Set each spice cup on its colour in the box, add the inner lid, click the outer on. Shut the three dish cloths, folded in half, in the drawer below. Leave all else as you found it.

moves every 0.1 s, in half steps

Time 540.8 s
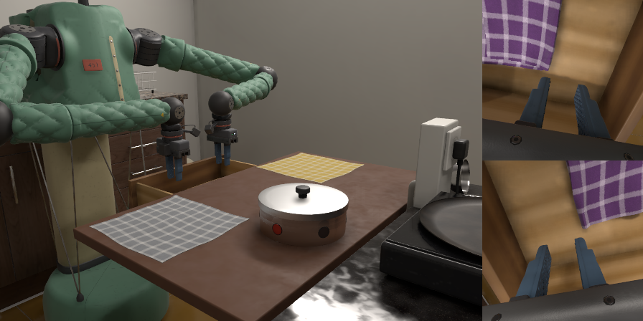C515 R443600560500600501576501435030e354536471 L479600602500600500424500565030e522532720

hold
hold
R500490500500500500520 L500490500500500500520
R501480499 L501480499
R504464499 L504464499
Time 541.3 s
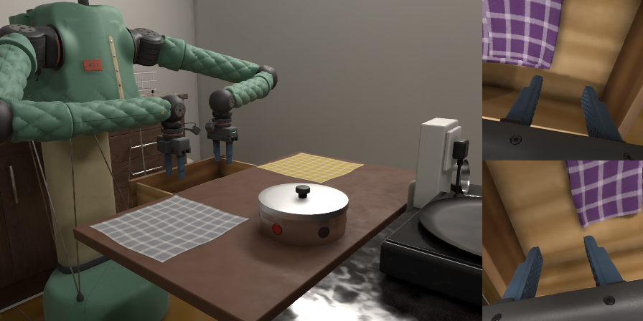C515 R443597560499600501576501435050e354535471 L480597602500600500424500565050e522531720

R504450499499500499500 L504450499
R509430497 L509430497
R514418498 L516418496
R530418494e531456498 L530418494e510460496
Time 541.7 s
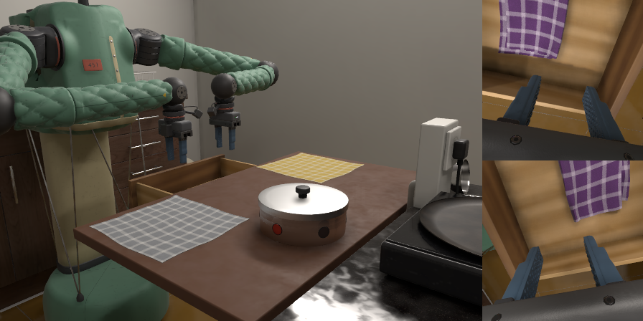C515 R446583560500600500576500435050e357529470 L483583601500600500424500565050e523525720

R546430490 L546430490500502500500
R566452485 L568452486
R578478485500502500500 L580478483
R584492485 L587492482501502499500
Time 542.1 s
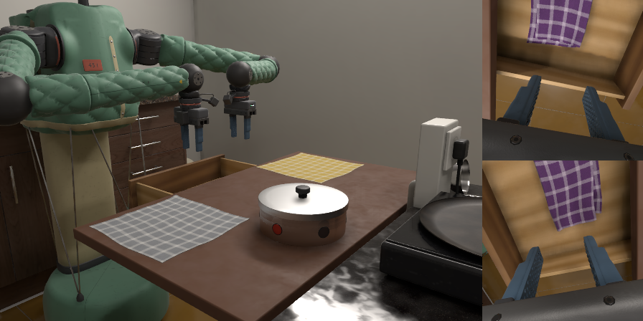C515 R461575557500600501575501434050e366523472 L498575598500600500425500566050e524519721

R584496485 L587496482
R586496483499502499500 L590496482
R584496482e557494526 L587496482500502500500e503496483
R586496483499502499500e557494529 L587496482e506494480
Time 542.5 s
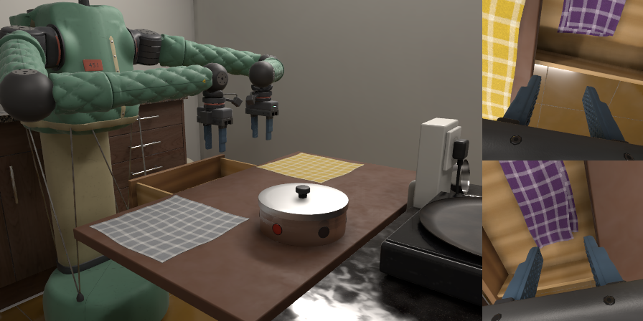C515 R479575553499600500574500433050e377521477 L517575594499600501426499567050e525518720

R586496483e561496533 L588496481499502499500
R584498485500502497500e555502533 L587498482
R584496485500502497500e558500536 L588496481499502499500
R586496483e562498541 L588496481
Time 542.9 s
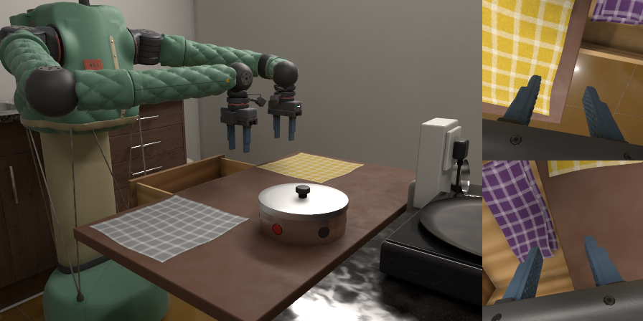C515 R495575550500600500574500432050e388520483 L534575591499600500427499568050e526517717

R586496483499502499500 L588496481
R586496483 L588496481500502497500
R584498485500502500500 L586496481
R584498485 L586496481500502500500
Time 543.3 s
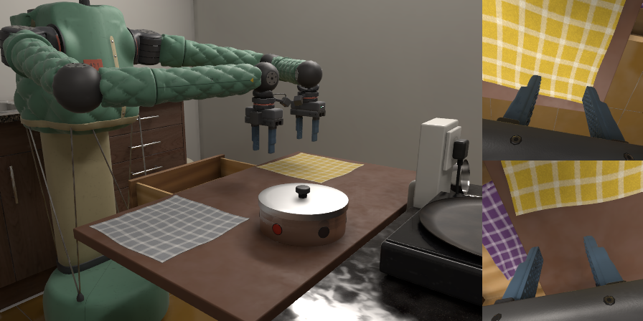C515 R516575546499600500573501431050e400519491 L555575587500600500427499569050e527517711

R584500485499502499500 L587498482500502500500
R576516484e560500556 L580516483
R564534487499502499500 L567532487e505514449
R539546492 L539546492e501516463
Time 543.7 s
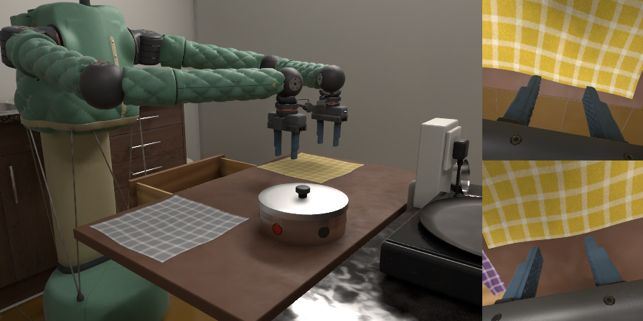C515 R532580543499600500572501431050e411518501 L571580583499600501428499569050e528518703

R511546498 L514546498
R497536500500500497500 L497536500500502497500
R496520498 L494520500
R497508500 L494506500
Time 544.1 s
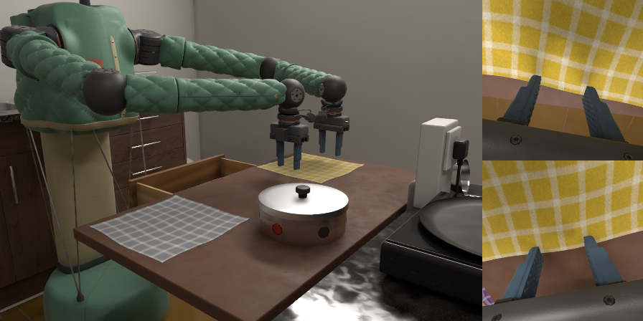C515 R533587543500600500572500431050e412522503 L572587583500600501429499570050e528520702

L497500500
hold
hold
R496498498 L497498500
R494500500 L497500500
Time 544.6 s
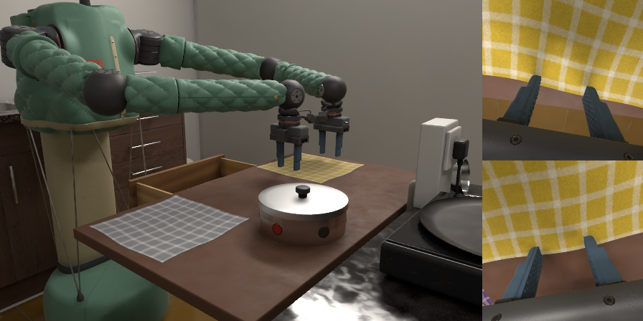C515 R533587543500600500572500431050e412523503 L572588583500600501429500570050e528520702

R494504500 L496504501
R494508500 L497506503
R493512498 L498508504499498501500
R492512500 L498508504
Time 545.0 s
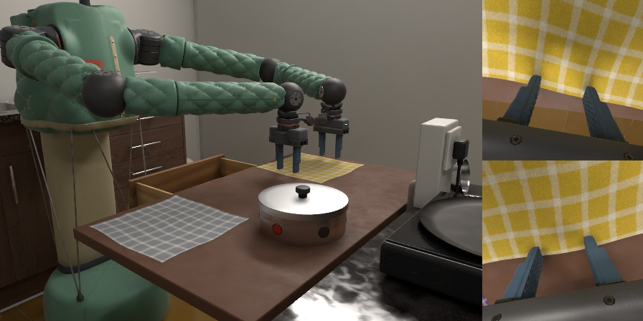C515 R532589543500600500572500430050e411524503 L572590584500600500428500570050e527521702

R493506501500502500500 L497506503
R496502501
R497498500 L497498500499500499500
hold
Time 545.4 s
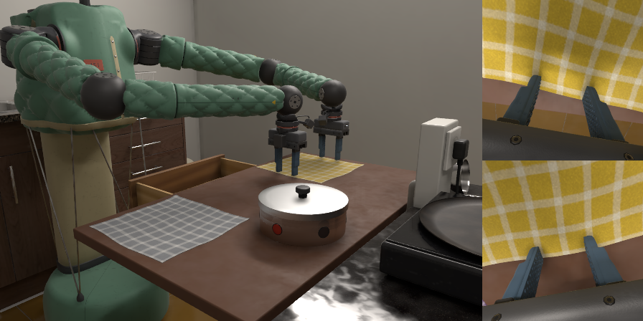C515 R531591543500600500571500430050e411525502 L572591584499600500428500569050e527522703

hold
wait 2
R497500500 L497498500
R497502500 L497500500
R497502500 L497502500
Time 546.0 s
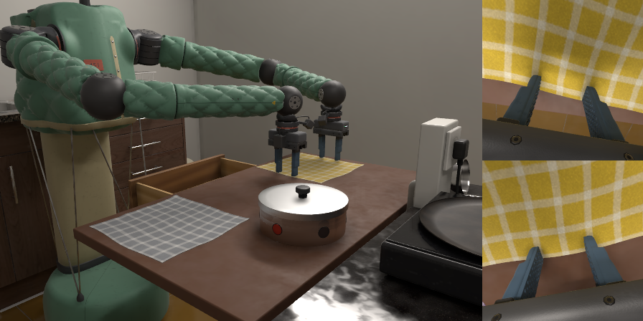C515 R531592543500600500571500430050e411525503 L572592584500600499428500569050e527522703

R497502500 L497504500
R497504500 L497504500
hold
hold
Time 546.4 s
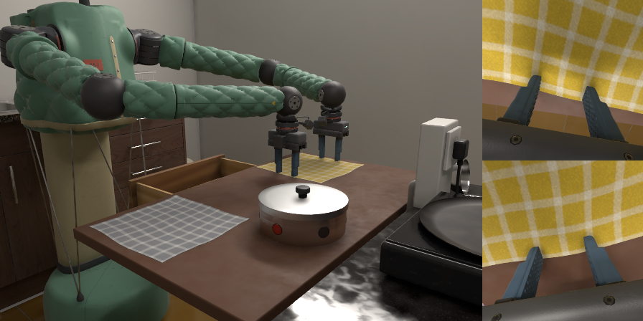C515 R531592543500600500571500430050e411525503 L572592584500600499428500569050e527522703

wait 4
R497504500500500500497 L497504500500500500497
L497504500500500500508
R497502500 L497502500
R497502500500500500497 L497502500500500500497
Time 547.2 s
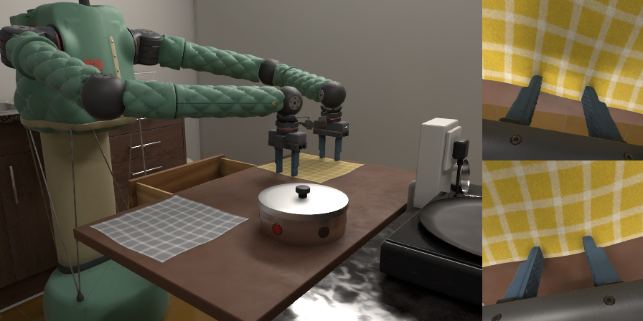C515 R531592543500600500571500430047e411525503 L572592584500600500428500569048e527522702

hold
R497502500500500500497
hold
R497502500500500500497 L497502500500500500497
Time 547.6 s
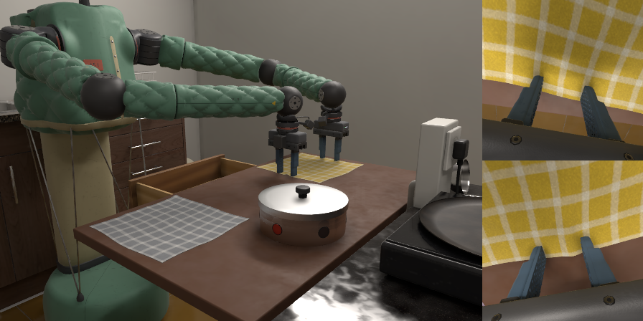C515 R531592543500600500571500430042e411525503 L572592584500600500428500569045e527522702

hold
R497502500500500500497 L497502500500500500497
hold
R497504500500500500497 L499502501500500500497
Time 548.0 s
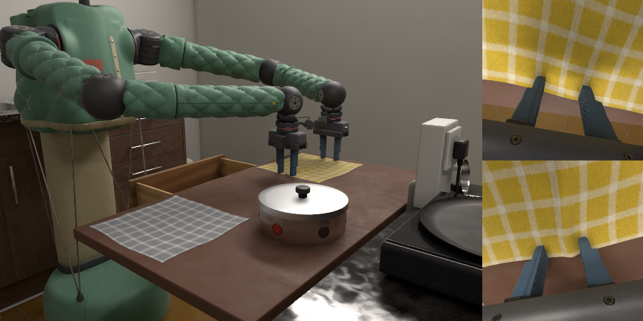C515 R531592543500600500571500430037e411525503 L572592584500600500428500569040e527522702

hold
R497502500500500500497 L497502500500500500497
hold
R497502500500500500497 L497502500501500499497
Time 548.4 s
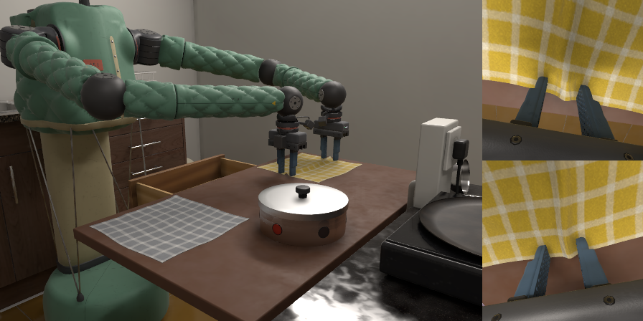C515 R531592543500600500571500430032e411525503 L572592584500600500428500570035e527522702

hold
R497504500500500500497 L499502501500500500497
hold
R496502501500500500497 L499502501500500500497
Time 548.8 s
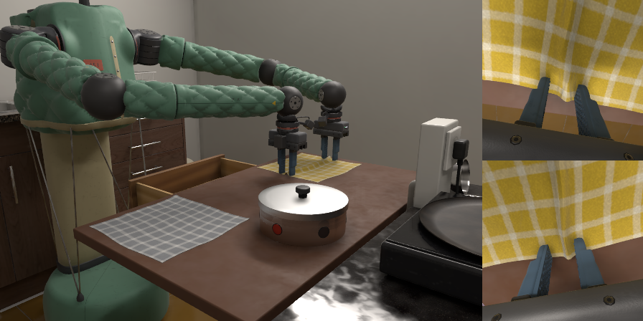C515 R531592543500600500572500430027e411525503 L572592584500600500428500570030e527522702

hold
R497502500500500500497 L497504500500500500497
R497504500
R497504500500500500497 L499502501500500500497
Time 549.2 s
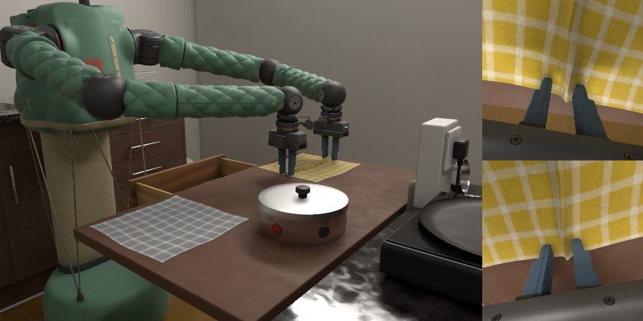C515 R531592543500600500572500430022e411525503 L572592584500600500428500570025e527522702

R497502500
R497502500500500500497 L497502500500500500497
hold
R497504500501500499497 L497504503500500500497
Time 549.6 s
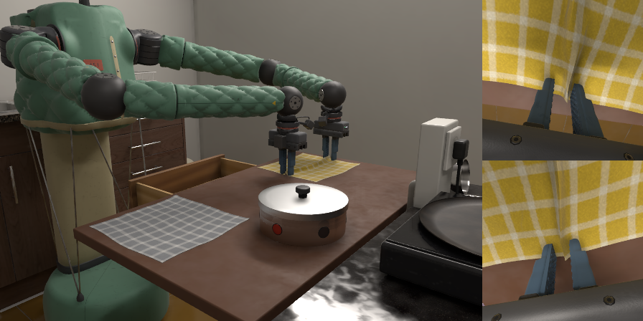C515 R531592543500600500572500430017e411525503 L572592584500600500428500570021e527523702

hold
R497502500500500500497 L497502500501500499497
hold
R497502500500500500497 L499502501500500500497
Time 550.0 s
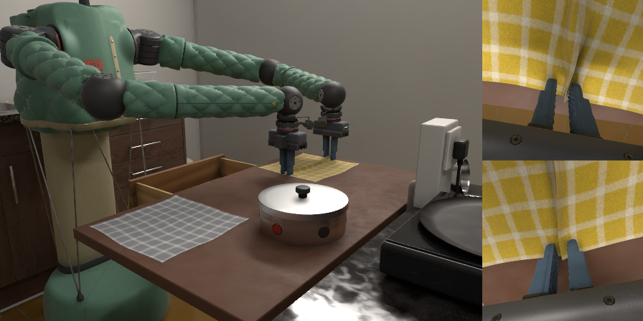C515 R531592543500600500572500430013e411526503 L572592584500600500428500570015e527522702

R497504500
R496504501500500500497 L499502501500500500497
R496502501
L497502500500500500497
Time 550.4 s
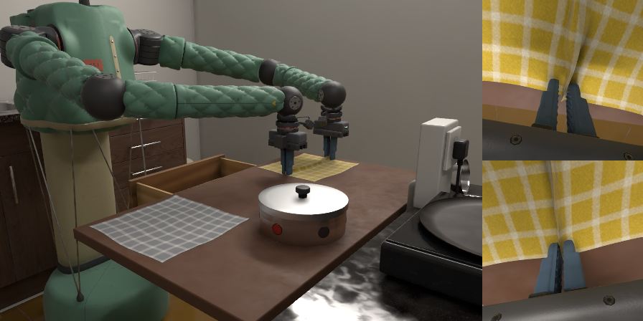C515 R532592543500600500572500430005e411526503 L572592584500600500428500570011e527523702

hold
R496504501 L499502501500500500497
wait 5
R496502501
hold
R496504501
hold
hold
hold
hold
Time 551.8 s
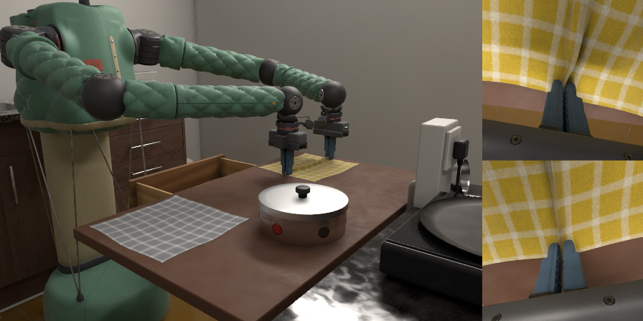C515 R532592543500600500572500430005e411526503 L572592584499600500428500570002e527523702

hold
hold
R496502501
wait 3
R496504501500500500497 L499504501501498499497
hold
hold
L499504501500500500504
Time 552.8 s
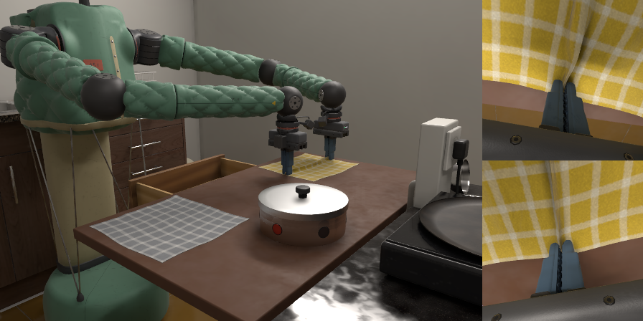C515 R532592543500600499572499430002e411526503 L572592584500600500428500569002e527523702

hold
hold
R496504501501500501504
hold
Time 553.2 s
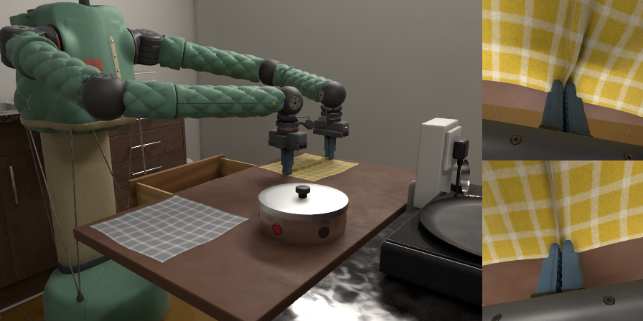C515 R532592543500600500572500430002e411526503 L572592584500600500428500569002e527523702

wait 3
R496498501 L499498501
R496492501 L499492501
R496480501 L499480501
R496464501 L497464500
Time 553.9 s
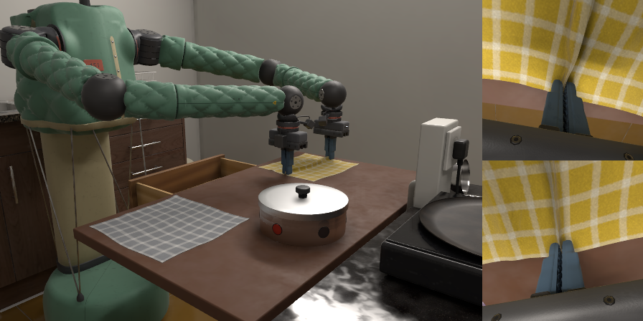C515 R532591543499600500572500430002e411525503 L572591584499600500428500569002e527522703

R496448501 L496446501
R496440501 L494438500
R496436501 L497436500
R497438500e515472508 L497438500
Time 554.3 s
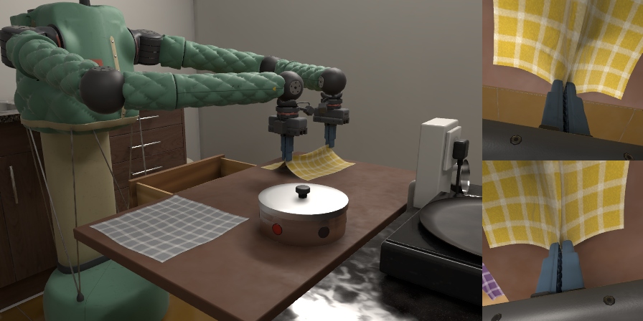C515 R531580543500600500572500430002e411520501 L572580584500600500428500569002e528518704

R497438500 L499438501
R497438500 L496438501e505478487
R496438501 L496436501
R494436500 L493434501
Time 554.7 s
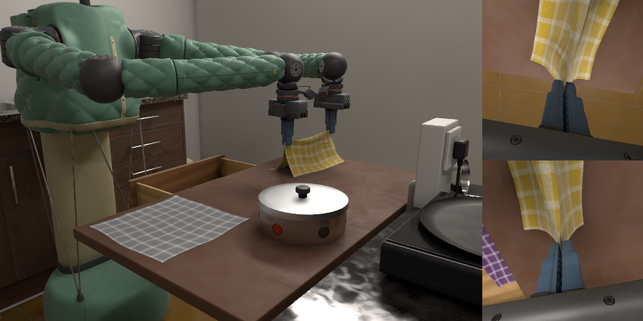C515 R531567543500600500572500430002e411513500 L572567584500600500428500569002e529513704

R484440501499500499500 L484440501499500499500
R473448500 L473448500
R458462498497500497500 L456460500499500499500
R448474499e475494476 L445472499497500497500
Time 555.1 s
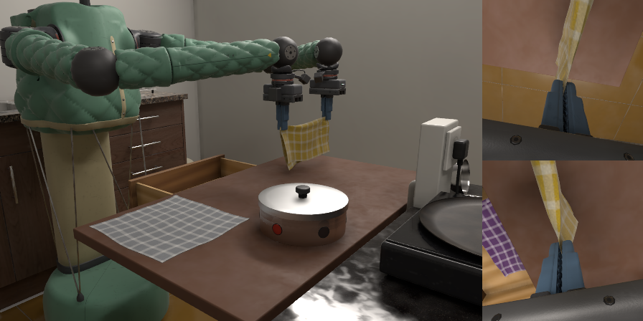C515 R526557543501600499572498430002e408509496 L567557585501600499428501569002e529510706

R441486498497498497500 L439486499497498497500
R441492501497498497500 L439494502497498497500
R439498499497498497500 L438498500497498497500
R441498498 L438498500497500497500
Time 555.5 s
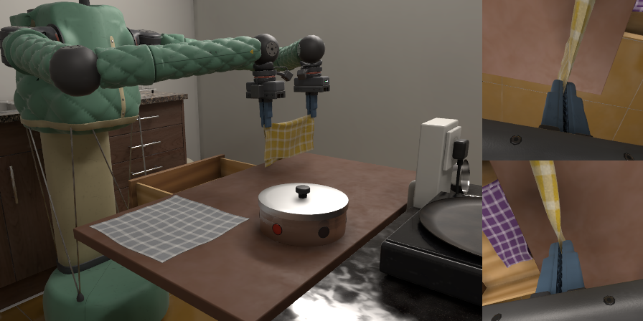C515 R516555543503600497572495431002e399509488 L556556585503600497427505568002e528510711

R439498499497498497500 L436498499497500497500
R439498499 L438498500497498497500e500502500
R439498499497500497500 L436496502497498497500
R439498499497500497500e465502477 L436496502
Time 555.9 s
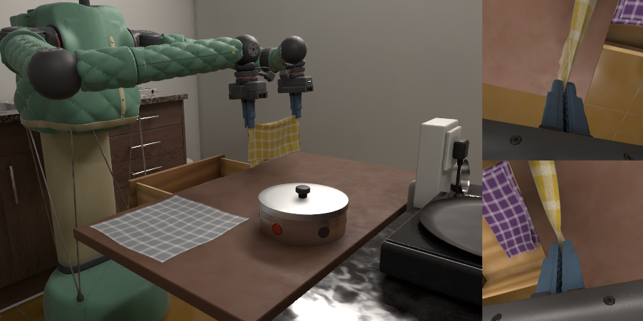C515 R504556543505600495573493432002e390510482 L543556585506600495427508568002e527510714

R439498499497498497500 L436498502497500497500
R439498499497498497500 L438498500497498497500
R439498499497498497500 L438498500497498497500
R439498499497498497500 L436498499497498497500
